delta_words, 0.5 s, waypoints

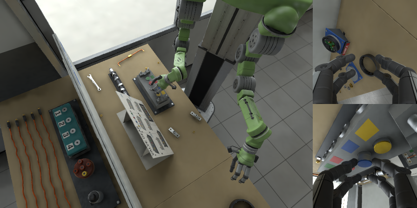R 15 1016 653, -55 82 15, -26 0 -97, 26, tips 18 -21 147, 18 21 147, -18 15 145, -18 -15 145. L 416 920 92, -21 75 -63, 29 66 69, 40, tips 18 28 147, 18 -28 147, -18 -27 147, -18 28 146. Base. Camera 1119, 3 89 46, 100 -3 0

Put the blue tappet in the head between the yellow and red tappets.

R down 6 tipaway 0 close 16t500506499i500493498m500497499r500503499 L right 0 open 1t500500500i500500500m500500500r500500500 B500500500
